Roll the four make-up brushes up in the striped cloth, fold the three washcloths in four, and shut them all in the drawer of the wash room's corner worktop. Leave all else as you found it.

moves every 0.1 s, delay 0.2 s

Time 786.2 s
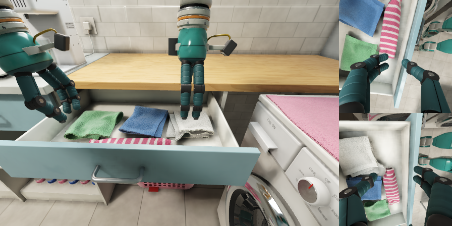C533 R516537323499598480495480402080t500451645i512547647m488548647e573464289 L449539318528596496516491402027t500521646i512477647m488478647e392448269 E500533

R519493493502500500500 L512499483502482498500t500494500i500505500m500506500
R519493492502500500500 L512499483502482498500t500494500i500505500m500506500
R519493491502500500500 L512500483502483497500t500494500i500505500m500506500
R519492492502500500500 L512500484502483497500t500494500i500505500m500506500
R520492492502500500500e522488492 L512501484502482498500t500494500i500505500m500506500e504490500
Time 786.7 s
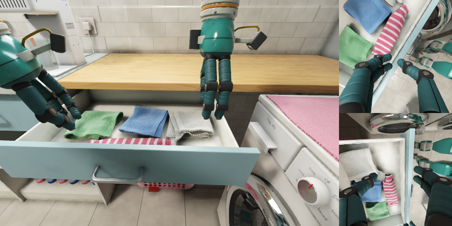C533 R526534318499599484495484401080t500451645i512547647m488548647e586460287 L456538309530595510547494412009t500512646i512485647m488487647e389443265 E500533

R520493491503500500500 L513502485502482498500i500505500m500506500
R520493491 L514504485502483498500i500505500
R519492492502500499500 L514507487502483498500i500506500
R520492492502500499500 L513510489502482498500t500499499i500501499m500502499
R519493492502500500500 L513511490502482498500t500497498i500502499m500504498
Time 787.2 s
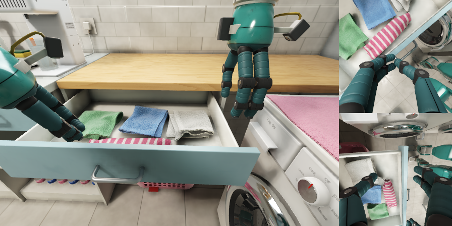C533 R537530314499599488495488401080t500451645i512547647m488548647e598455282 L463540301529593524572495431000t500506646i512492647m488494647e390440265 E500533

R519493492502500500500 L514511490502482498500t500494497i500503498m500506498
R518493493502500500500 L514512492502482498500t500485492i500510495m500512494e510524515
R516494494502500500500 L513514493503483498500t500491495i500506497m500508496e513525516
R514495495 L512517496503483498500t500499499i500500501m500502499
R511496495501500499500 L510520499502483497500i500499501
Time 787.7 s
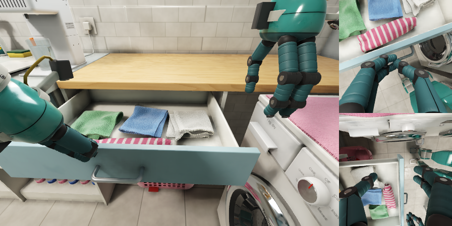C533 R547526309499600493495493400080t500451645i512547647m488548647e609452275 L470546296522591536591495458000t500502644i512495645m488497646e393452271 E500533

R508497496 L508520502502485498500
R505498498501500500500 L506518502502488499500
R503499499 L504512502501492499500m500502499
R502499499 L501507501500496499500
hold
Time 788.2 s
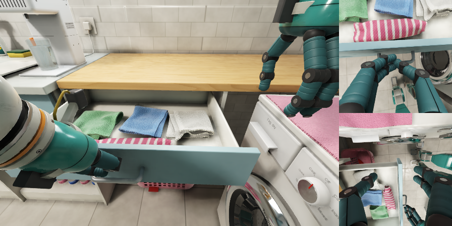C533 R552524307500600495495495400080t500451645i512547647m488548647e614450271 L475556296514588545598493484000t500504645i512494646m488496646e401468278 E500533

R500500500
hold
hold
L501500502
L501500504
L500500505
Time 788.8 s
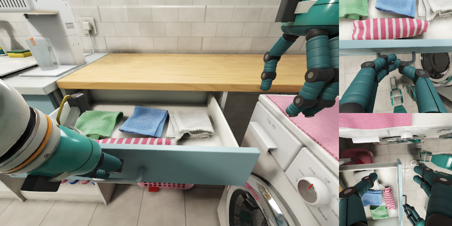C533 R552524307500600495495495400080t500451645i512547647m488548647e614450271 L475557296513588545599492486000t500504645i512494646m488496646e401471278 E500533

L500500505
L500500506
L501500507
L501499511e503495502
L501499515e504494503
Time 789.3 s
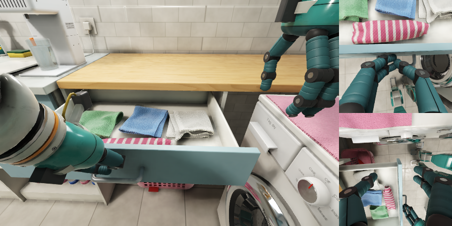C533 R552524307500600495495495400080t500451645i512547647m488548647e614450271 L475557298513589544599492486000t500504645i512495646m488496646e402470278 E500533

L501499517
L501499518
L501499520
L501499522
L501499523
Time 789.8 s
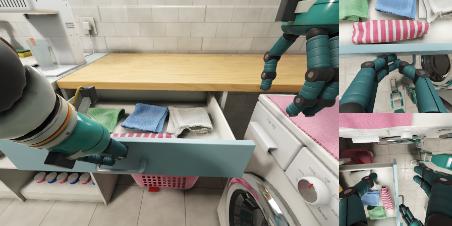C533 R552523307500600495495495400080t500451645i512547647m488548647e614450271 L475557304513589544599492486000t500504645i512495646m488496646e403468279 E500533

L502499524
L502499525
L501499526
L501499526e507495504
L501499525e508495504
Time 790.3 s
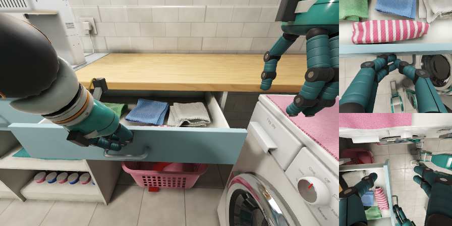C533 R552523307500600495495495400080t500451645i512547647m488548647e614450271 L476557314513589544599492486000t500504645i512494646m488496646e404467280 E500533

L501498525
L501498525t500499499
L502499526
L502498526
L502498526
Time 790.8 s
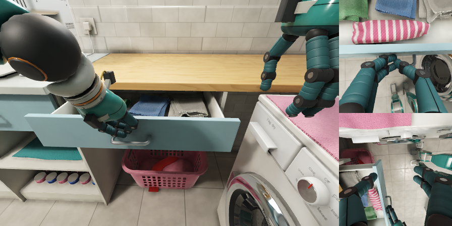C533 R552524307500600495495495400080t500451645i512547647m488548647e614450271 L476557326513589544599492486000t500504645i512495645m488496646e408465282 E500533

L501498525
L501498525
L501498525e510498505
L501498526502500500500e511498505
L502498526
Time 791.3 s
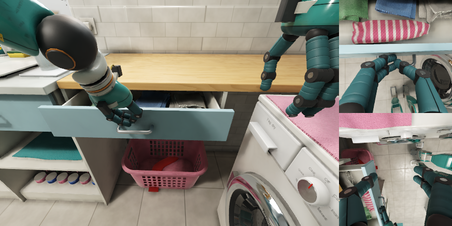C533 R552524307500600495495495400080t500451645i512547647m488548647e614450271 L477557337513589544599492486000t500505644i512495646m488496646e412465284 E500533

L501498525
L501498524
L501498523
L501498522
L501498520t500498499
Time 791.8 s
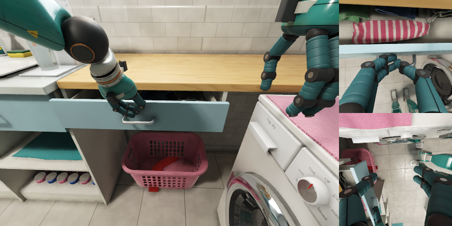C533 R552524307500600495495495400080t500451645i512547647m488548647e614450271 L477557348513589545599493486000t500505644i512495646m488496646e417466286 E500533

L501498519
L501498518
L501498517
L501498515
L501498514t500497500
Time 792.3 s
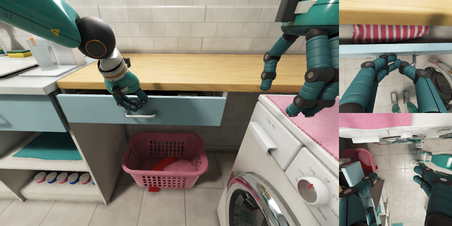C533 R552524307500600495495495400080t500451645i512547647m488548647e614450271 L478557356513589545599493486000t500505644i512495646m488496646e421467288 E500533

L501498512
L500498511
L500498510t500498499
L500498509t500499499
L501498508
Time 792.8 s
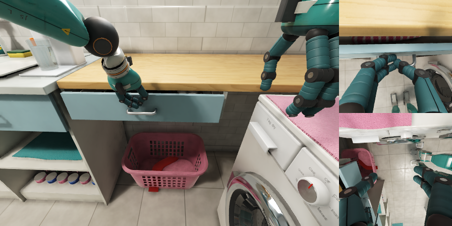C533 R552524307500600495495495400080t500451645i512547647m488548647e614450271 L478557361513589545599493486000t500504645i512495646m488496646e424469288 E500533

L500498507t500498499
Lt500498499
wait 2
L500498505
L500498506
L500498507
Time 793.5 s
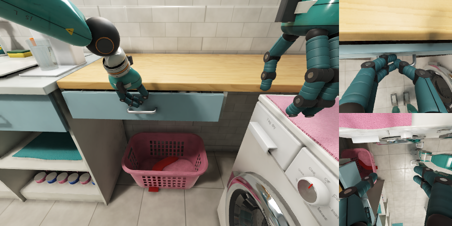C533 R552524307500600495495495400080t500451645i512547647m488548647e614450271 L478557362513589545599493486000t500504645i512495646m488496646e425470288 E500533

hold
L500498506
hold
hold
hold
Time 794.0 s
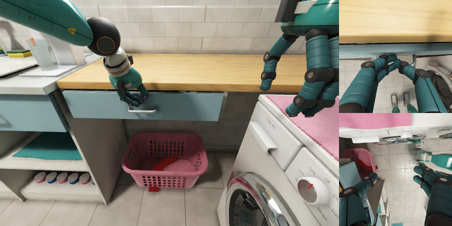C533 R552524307500600495495495400080t500451645i512547647m488548647e614450271 L478557363513589545599493486000t500504645i512495646m488496646e426470289 E500533

L500498505
L500498506
L500498506
L500498506
hold
L501498507
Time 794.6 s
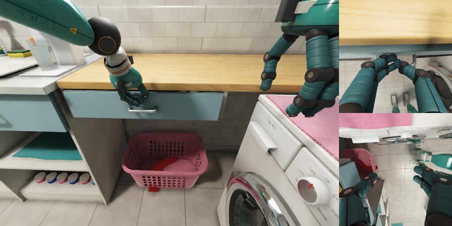C533 R552524307500600495495495400080t500451645i512547647m488548647e614450271 L478557364513589545599493486000t500504645i512495646m488496646e426471289 E500533

hold
hold
L500497505
L500497504t500509501i500490502m500492501
L500496500t500523502i500476502m500477502
L499494495t500534502i500469502m500463501
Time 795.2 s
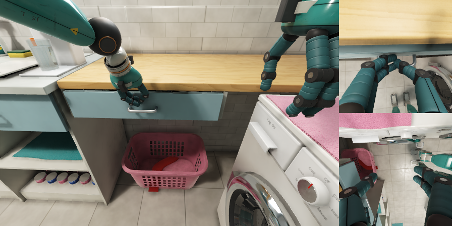C533 R552524307500600495495495400080t500451645i512547647m488548647e614450271 L478557364513589544599493486000t500504645i512495646m488496646e426471289 E500533

L497494489t500533500i500463501m500470500
L498495485t500522498i500473498m500478498
L497493483499500500500i500487499e489486498
L494491482m500494499
L492488482498500500500t500502500
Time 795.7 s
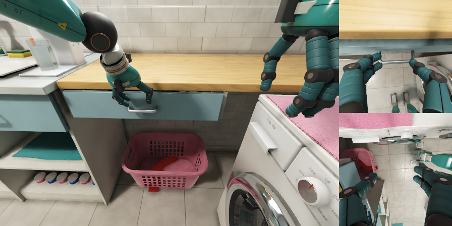C533 R552524307500600495495495400080t500451645i512547647m488548647e614450271 L478555359513588546599493486066t500542646i512458647m488460647e422467288 E500533

L490486482i500501500
L488485481497501500500
L487486480
L488485481497500500500
L487485481497500500500
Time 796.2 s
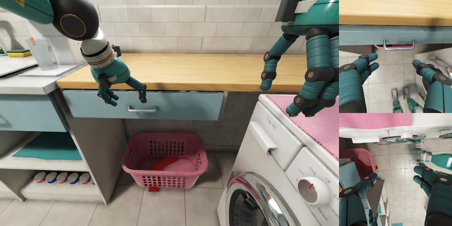C533 R552524307500600495495495400080t500451645i512547647m488548647e614450271 L473548349513590543599492486076t500547645i512454647m488455646e413459285 E500533

L488485481497501500500
L488486481497500500500
L487485481497500501500
L487485481
L487486481497500500500
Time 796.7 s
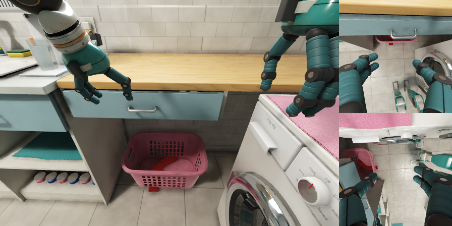C533 R552524307500600495495495400080t500451645i512547647m488548647e614450271 L466540338513591538599491486076t500547645i512454646m488455646e403451279 E500533

L488486482497500500500e487486486
L488485482497501500500e487486485
L488486482497501500500e486488485
L489489484
L491491487498500500500
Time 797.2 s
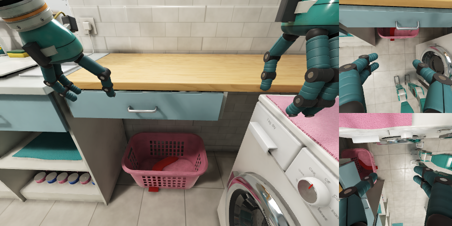C533 R552524307500600495495495400080t500451645i512547647m488548647e614450270 L459532328513593534599491486076t500547645i512454646m488455646e395444271 E500533

L495492492
L497497496
L499499499
hold
L500500500
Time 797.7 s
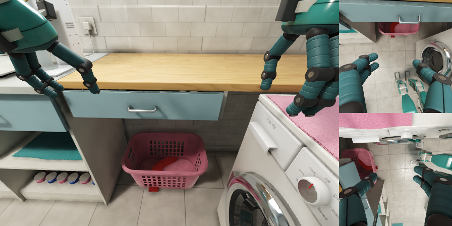C533 R552523307500600495495495400080t500451645i512547647m488548647e614450271 L454527322513594531599491485076t500547645i512454646m488455646e390441266 E500533

hold
hold
hold
L500500500
hold
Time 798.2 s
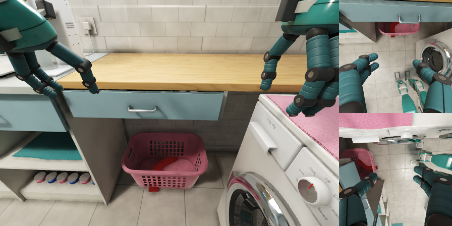C533 R552524307500600495495495400080t500451645i512547647m488548647e614450271 L454527322513594531599491485076t500547645i512454646m488455646e390441266 E500533

hold
hold
hold
hold
hold
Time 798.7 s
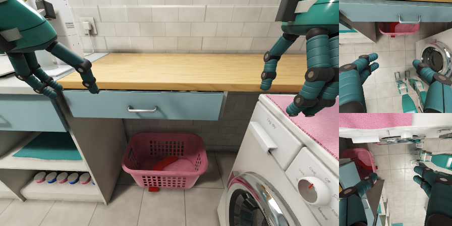C533 R552524307500600495495495400080t500451645i512547647m488548647e614450271 L454527322513594531599491485076t500547645i512454646m488455646e390441266 E500533

done
